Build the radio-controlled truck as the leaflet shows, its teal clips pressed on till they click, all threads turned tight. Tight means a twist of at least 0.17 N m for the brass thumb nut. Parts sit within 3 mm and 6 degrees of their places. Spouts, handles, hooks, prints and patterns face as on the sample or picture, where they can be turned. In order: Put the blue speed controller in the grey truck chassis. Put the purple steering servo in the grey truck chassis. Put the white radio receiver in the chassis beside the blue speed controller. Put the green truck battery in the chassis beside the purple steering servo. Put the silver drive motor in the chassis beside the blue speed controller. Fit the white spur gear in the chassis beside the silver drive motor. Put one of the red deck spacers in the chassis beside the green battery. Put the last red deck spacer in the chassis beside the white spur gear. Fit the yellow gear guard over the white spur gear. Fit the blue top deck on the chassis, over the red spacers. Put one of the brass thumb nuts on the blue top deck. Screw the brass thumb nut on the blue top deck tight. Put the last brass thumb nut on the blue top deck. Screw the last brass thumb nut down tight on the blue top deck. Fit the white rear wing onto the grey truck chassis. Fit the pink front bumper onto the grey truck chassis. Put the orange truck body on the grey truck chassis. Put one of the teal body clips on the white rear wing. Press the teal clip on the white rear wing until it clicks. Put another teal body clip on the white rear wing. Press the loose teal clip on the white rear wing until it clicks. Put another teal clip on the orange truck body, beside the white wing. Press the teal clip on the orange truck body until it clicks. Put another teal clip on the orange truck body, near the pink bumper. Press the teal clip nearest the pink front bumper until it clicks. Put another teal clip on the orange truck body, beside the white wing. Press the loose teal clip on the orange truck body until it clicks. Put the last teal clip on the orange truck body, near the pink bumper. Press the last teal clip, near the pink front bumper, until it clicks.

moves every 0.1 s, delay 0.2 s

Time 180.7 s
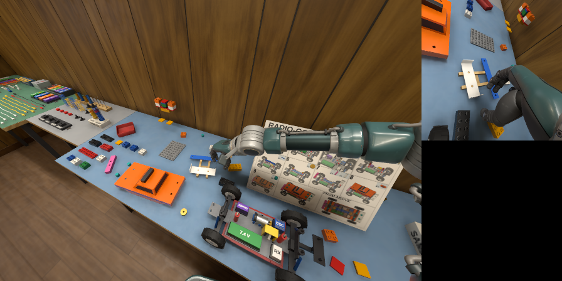C542 R510615347498600503438497579041t515518624i524575625m506575625r490540566l479539560e593537289

R485505520500520500500
R485505519501519500500e473505517
R486506519501519500500e473507516
R486507519500519500500e470508516
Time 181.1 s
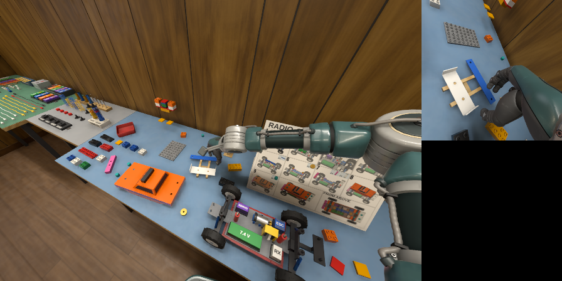C542 R504617356499600503463497593041t515518624i524575625m506575625r490540566l479539560e584542296

R486509519500519500500
R485511520501519500500
R486517518501519500500
R487522516500517499500
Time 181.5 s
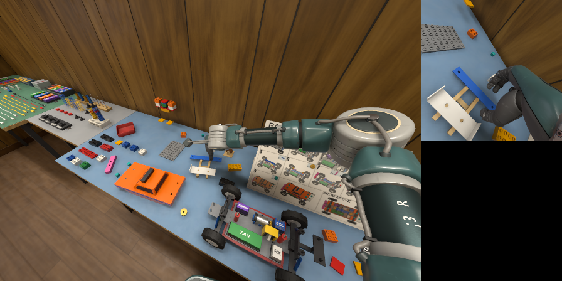C542 R499620364500600504490496599041t515518624i524575625m506575625r490540566l479539560e572544303

R492522510500511499500
R496519504501505500500
R499511501
hold
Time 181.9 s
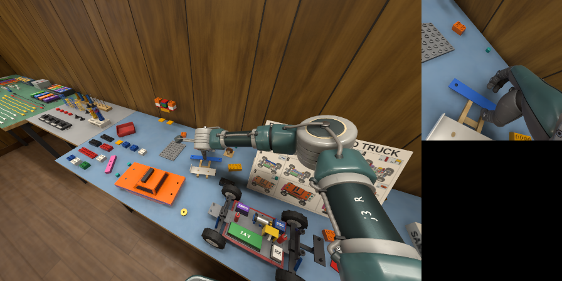C542 R494628371501600503513496599041t515518624i524575625m506575625r490540566l479539560e560552307

R499499499500500500500
hold
R499500499
R499505498
R499509498e497504501
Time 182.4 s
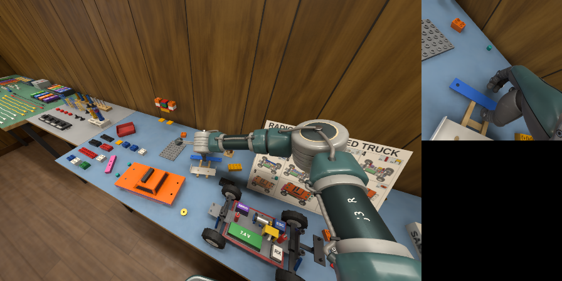C542 R494631372500600504514496599041t515518624i524575625m506575625r490540566l479539560e560554307

R499511498e496504501
R499509499
R499506499
hold
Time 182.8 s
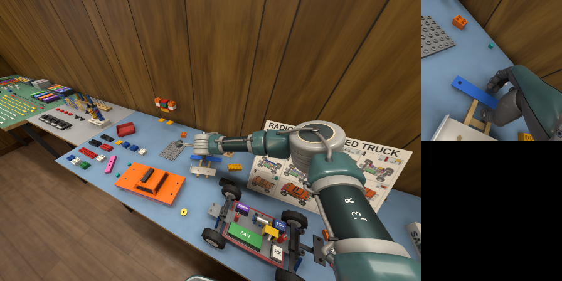C542 R494634371500600504514496599041t515518624i524575625m506575625r490540566l479539560e559555307

hold
hold
Rt500505500i500495500m500495500
hold
Rt500505500i500495500m500495500
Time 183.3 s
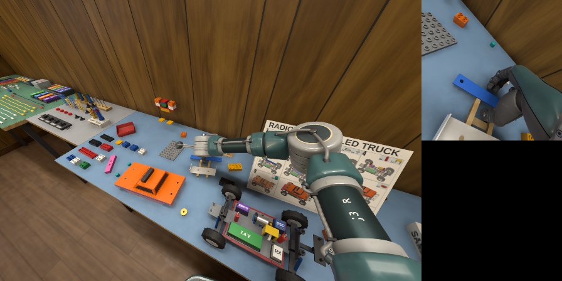C542 R494636371500600504514496599041t515519624i524574625m506575625r490540566l479539560e558556307

Rt500504500i500495500m500495500
Rt500504500i500495500m500495500
Rt500504500i500495500m500495500
Rt500504500i500495500m500495500
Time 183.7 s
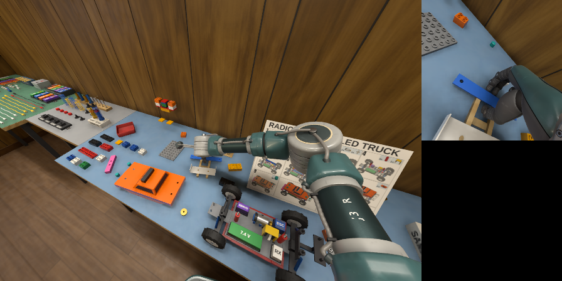C542 R494636371500600504514496599028t515525624i524568625m506568625r490540566l479539560e558556307

Rt500504500i500495500m500495500
Rt499500500i500499500m500499500
Rt500505499i499498499m500499499
Rt501510497i499497498m500497498r500500497l500500498
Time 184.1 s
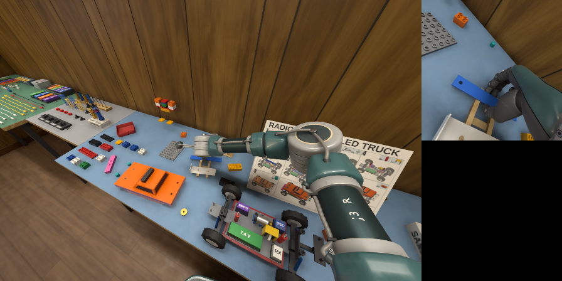C542 R494636371500600504514496599021t515527625i524563626m506563626r490540566l479539560e558556307

Rt501513497i499495499m500495498l501500497
R499496499t501511497i499495499r500500497
R499489499t501511497i499494498r500500497l501501497
R500483500r500500497
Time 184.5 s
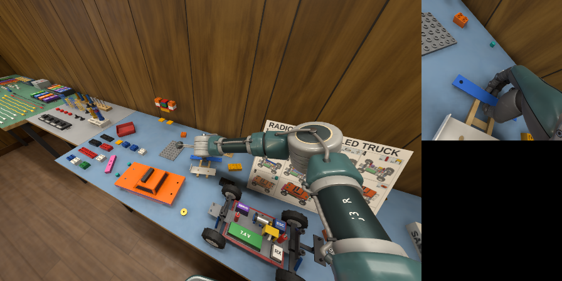C542 R494636371500600504514496599020t515529624i524563625m506564625r490540563l479539557e558556307

R500481499m499494498r500500497l500500498
R499486499r500500497l500500498
R499492499
Rm500495498r500501497l500501498
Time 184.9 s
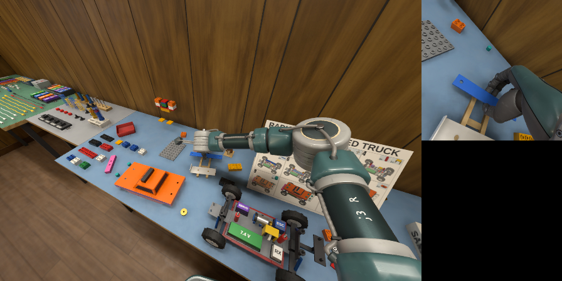C542 R494629371500600504514496599020t515529624i523563625m506563625r490540560l479540555e560553307

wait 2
Rr499501499l500501499
R499500499
R499501499
Rr500502499
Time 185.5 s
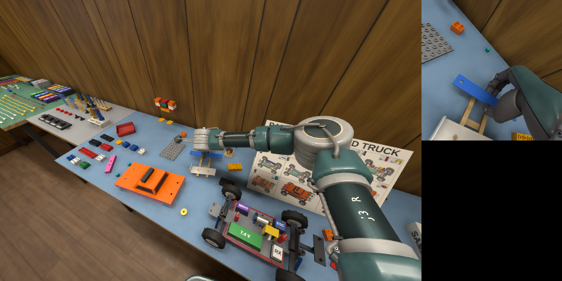C542 R494628371500600504514496599020t515528624i523563625m506563625r490541557l478541552e560552307

hold
hold
R501491497500498500500
R503483495500495500500e510488497
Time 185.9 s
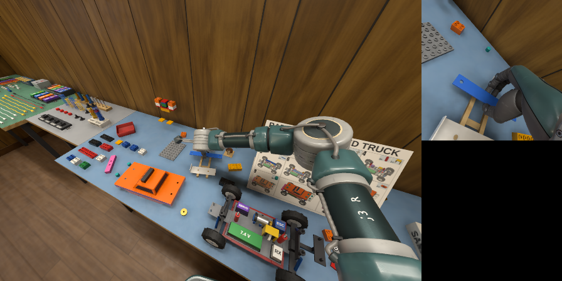C542 R494628371500600504514496599020t515528624i523563625m506563625r490543556l478542551e560552307

R508478490500490500500e521482493
R512480485499485500500e528483490
R515483482499482500500e533486487
R515487482500481500500e534489485
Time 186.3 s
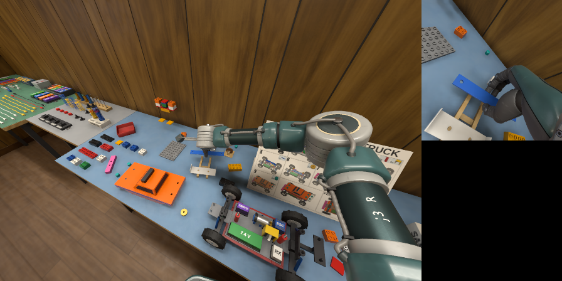C542 R496622368500600504504496600020t515528624i523563625m506563625r490543556l478542551e564548306

R514490482500481500500
R514491483499481500500
R514492483499480500500
R513493483499480500500
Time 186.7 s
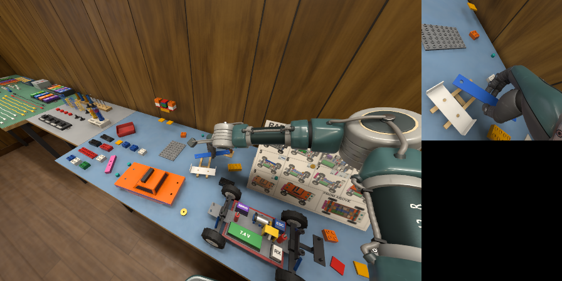C542 R503617361499600504477496597020t515528624i523563625m506563625r490543556l478542551e578543300

R513494483499481500500
R513494483500481500500e520491484
R513495483500481500500
R513496482499481500500
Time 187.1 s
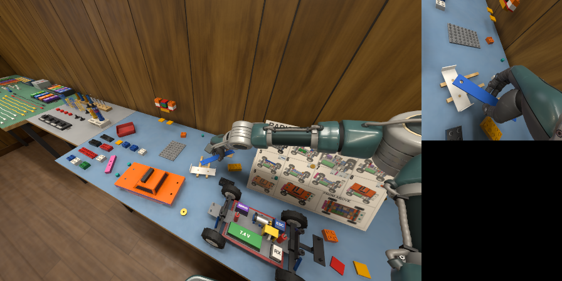C542 R509614355499600502451497587020t515528624i523563625m506563625r490543556l478542551e588540293

R513495483499480499500
R513495482500480499500
R512495482500480500500
R512496482500481500500
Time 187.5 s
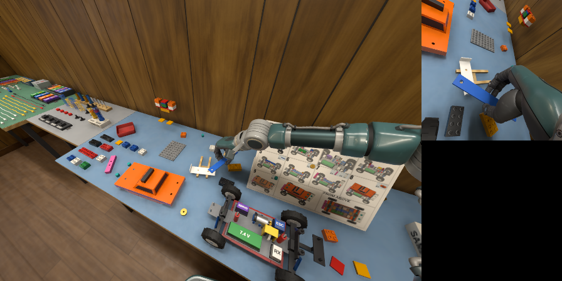C542 R515612348499600501429498570020t515528624i523563625m506563625r490543556l478542551e596538287

R512496482500480499500
R511496482500480499500t500511497i500495499
R511495482499480500500
R511495482500480500500
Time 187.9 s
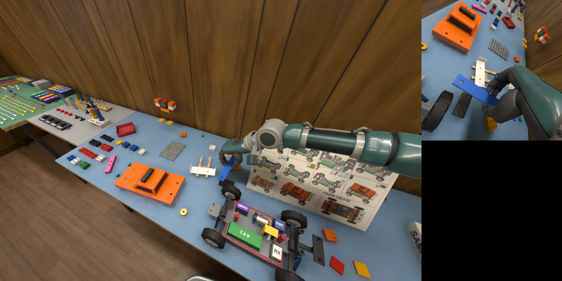C542 R520611341499600501412498548020t515528624i523563625m506563625r490543556l478542551e603542281

R511496481500480499500
R510496480500481499500
R510495480500481500500e506504492
R510496480500481500500
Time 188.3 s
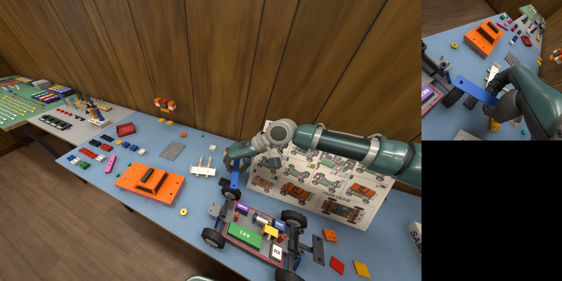C542 R525609333499600501402499521020t515529624i524563625m506563625r490543556l478542551e608547276

R509495480500480500500
R508495480500480500500
R508496479500481500500
R508496479500481499500
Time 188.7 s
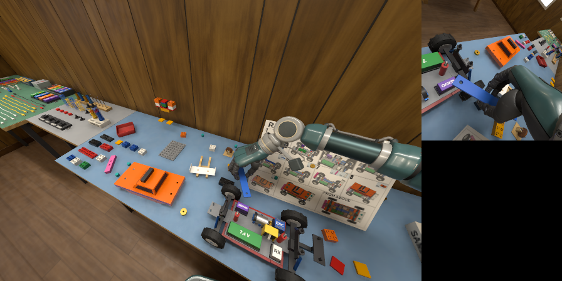C542 R529607325498600501400498493020t515529624i524563625m506563625r490543556l478542551e611549273

R507496478500481499500
R506495478500480500500e502499497
R505495477499481501500e502499497
R505495477499481500500e501498498
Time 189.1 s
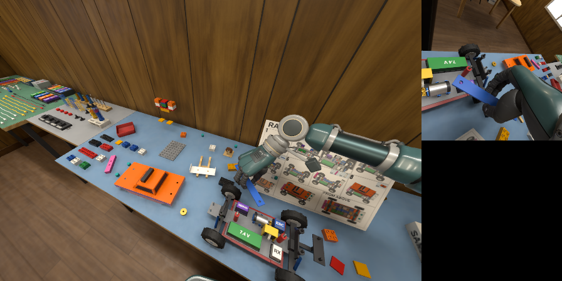C542 R533605316499600501406499466020t515529624i524563625m506563625r490543556l478542551e612550271

R504496476499481500500
R503496476500481500500
R502496475500481501500
R502498475499481501500
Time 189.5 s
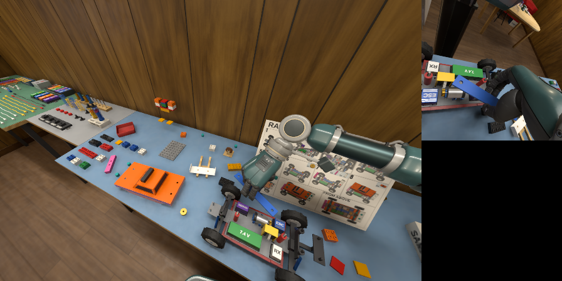C542 R535603307498600500419498442020t515529624i524563625m506563625r490543556l478542551e613550270

R502500475499481500500
R503502476499481500500e499499501
R503507476499481501500
R502512478499482501500
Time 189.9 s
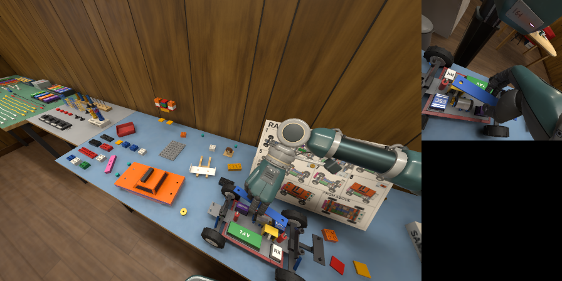C542 R537603297497600499438497422020t515529624i524563625m506563625r490543556l478542551e613551269

R501516484500488500500
R500516491500494500500
R499511496500498500500
hold
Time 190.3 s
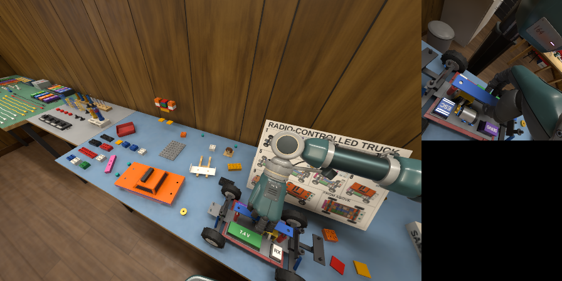C542 R538608289496600498456496410020t515529624i524563625m506563625r490543556l478542551e613552270

hold
hold
Rt502511498m500494498
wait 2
R498499500
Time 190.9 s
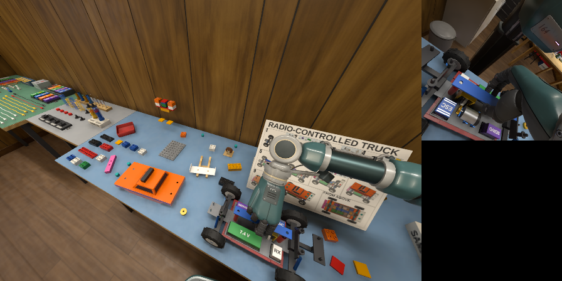C542 R538610289496600497457496410020t515529624i524563625m506563625r490543556l478542551e613554270

hold
hold
R499500499
hold
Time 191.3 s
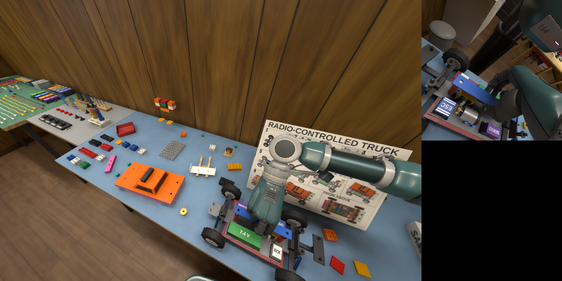C542 R538610289496600497457496410020t516528625i524563625m506563625r490543556l478542551e613554270

R499502499500500499500
R499503499500500498500
R499503499
hold
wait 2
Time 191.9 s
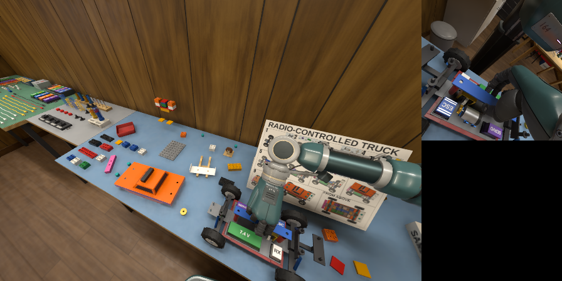C542 R538611289498600497457497410020t516528625i524563625m506563625r490543556l478542551e612554271

R498500499500499501500
R499500499501499502500
R499501499501499502500
R500501499t500511497
R499501499500500501500
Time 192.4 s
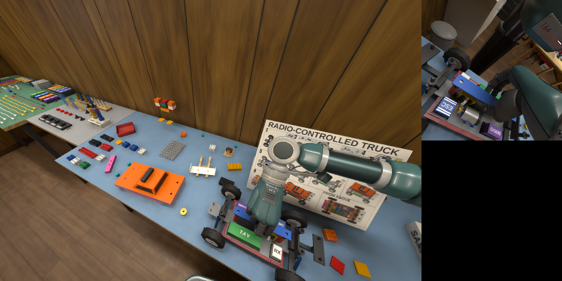C542 R538611289497600498458496409020t516528625i524563625m506563625r490543556l478542551e613554270

R499501499
R498501499500501500500
hold
R498501499
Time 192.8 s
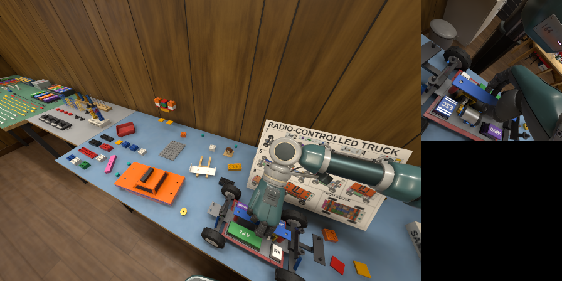C542 R538612289495600498458496409020t516528625i524563625m506563625r490543556l478542551e613555270

R499501499500499500500
R499501500500500499500
R499501501500502499500
R499500500500500499500
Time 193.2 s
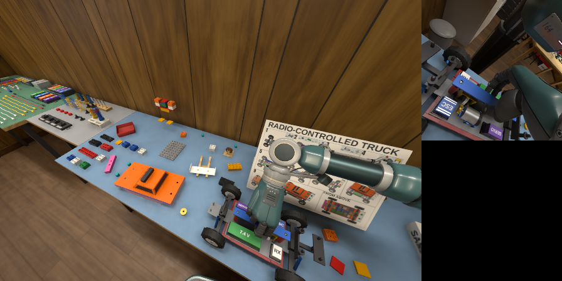C542 R538612288495600498458496409020t516528625i524563625m506563625r490543556l478542551e613555270

R498500498499497499500
R498500498499499499500
R499501500500502499500
R500500500500502499500
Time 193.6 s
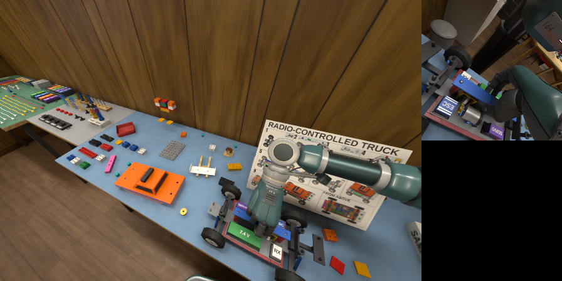C542 R538613289496600497458496409020t516528625i524563625m506563625r490543556l478542551e612555271

R499500499500500499500e499497501
Re499497502
hold
hold
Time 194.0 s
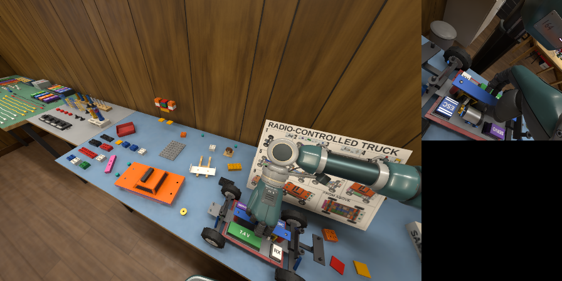C542 R538613289498600497457496410020t516528625i524563625m506563625r490543556l478542551e612555271

hold
R499502499
R499505499
R499507499499500500500
R499507500
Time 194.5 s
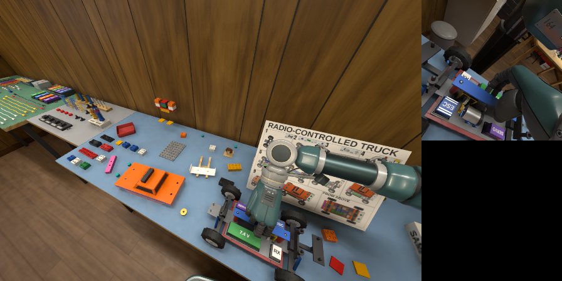C542 R538614289498600497457496410020t516528625i524563625m506563625r490543556l478542551e612555271

hold
R498501499
hold
hold
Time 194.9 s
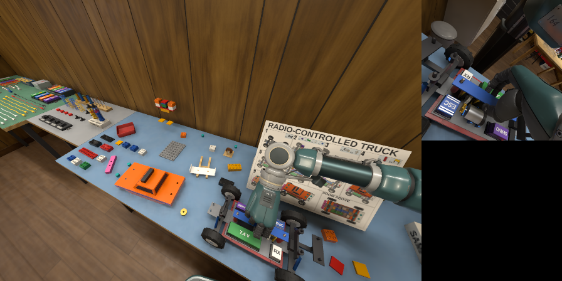C542 R538617289498600496457495410020t516529624i524563625m506563625r490543556l478542551e612557271

Rt500509497i499496499m500496498
Rt500503500i500499500m500499500
Rt500499500i500501500m500501500
Rt500499500i500501500m500501500
